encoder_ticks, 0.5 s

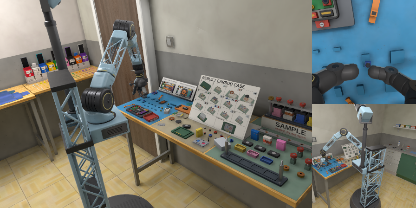R joints -40 48 15 94 -16 42 -30, 511 556 50, -1 -1 -100, -6 100 -1, 14, tips 0 -21 158, 30 120 161, 0 17 159, -30 120 162. Torso joints 556. Camera -138 -1312 851, 34 85 -41, 90 -42 -12
1588,2591,2218,3112,1861,2526,1706,14,0,-21,158,30,120,161,0,17,159,-30,120,162,556

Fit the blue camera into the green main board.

1581,2613,2209,3090,1861,2515,1722,13,0,-19,158,30,125,157,0,17,160,-30,125,157,556
